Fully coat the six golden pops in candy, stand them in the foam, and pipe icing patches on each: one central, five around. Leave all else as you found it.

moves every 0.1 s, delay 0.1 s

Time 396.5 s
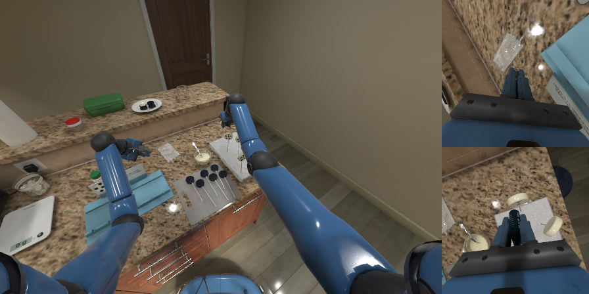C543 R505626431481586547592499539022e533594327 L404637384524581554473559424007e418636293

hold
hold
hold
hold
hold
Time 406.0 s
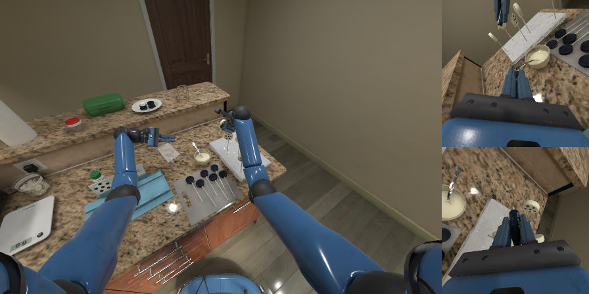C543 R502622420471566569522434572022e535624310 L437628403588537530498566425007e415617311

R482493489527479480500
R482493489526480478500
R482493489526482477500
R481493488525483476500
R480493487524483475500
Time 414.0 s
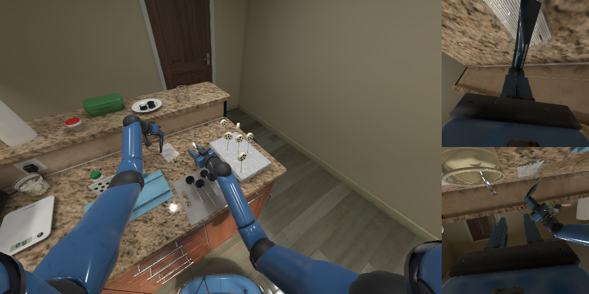C543 R462632387436519575424502435036e534648276 L407642430519578560402513513007e419607319

L481508490497516525500
L482509487495517524500
L483511485494517524500
L483512485493517524500
L483516486492517523500
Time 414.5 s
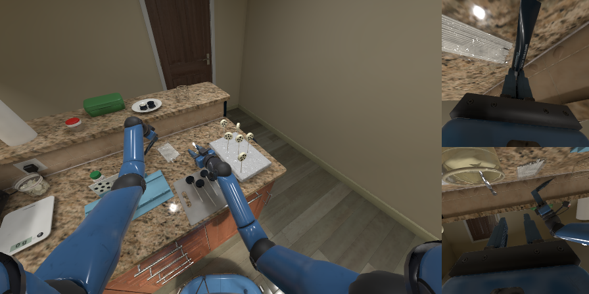C543 R462632387436519575424502435036e534648276 L395648423496585552418467547007e421612317

L485519488491517522500
L490521492493514518500
L495522495495510513500
L498514498497505507500
hold
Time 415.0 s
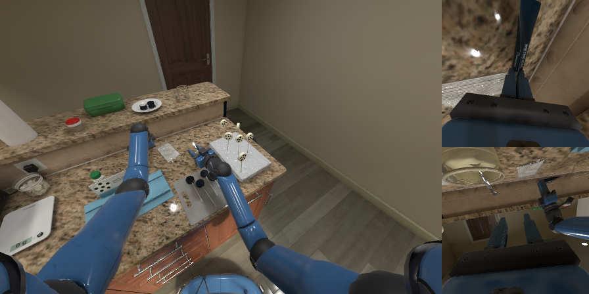C543 R462632387436519575424502435036e534648276 L390658419480587545446452569007e423614316

hold
hold
hold
hold
L500507499501500501500
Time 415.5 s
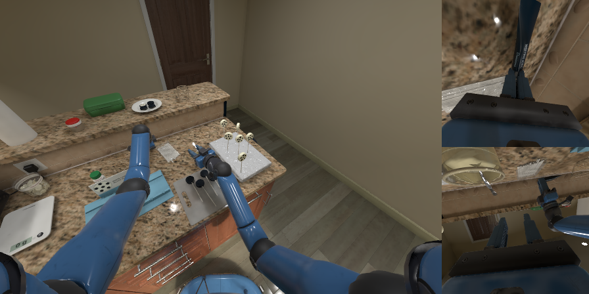C543 R462632387436519575424502435036e534648276 L390659419479587544448452570007e423614316

L500513499502499503500
L500514499
L500510499
L499505499
hold
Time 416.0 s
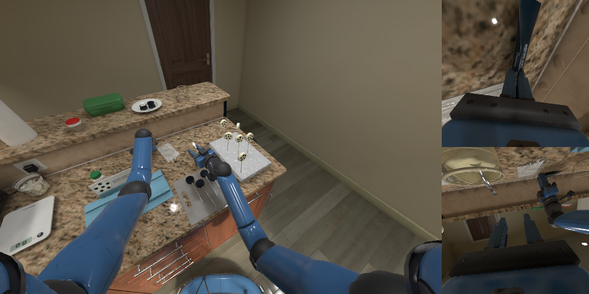C543 R462632387436519575424502435036e534648276 L390665419476586546448449569007e424616314

L500500500
hold
L500499500500500501500
R500497500 L500499500500500501510
R500485500
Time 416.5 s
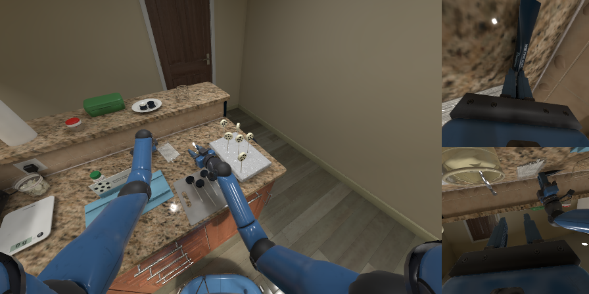C543 R462632387436519575424502435036e534648276 L389665419476586546449449569007e424616314

R500472499 L501498498
R500466499 L503490494498499499500
R500468500 L505481489497499499500
R500480500 L504469486
L502461483500500500519
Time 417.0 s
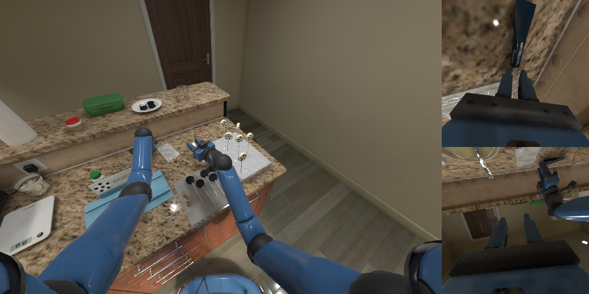C543 R462618387436519575424502435036e531645281 L391659415476587543448451570017e425619312

L499452482501500500500
L497450483501501500500
R500499500 L496457486501501500500
L496468490501500500500
L498483495
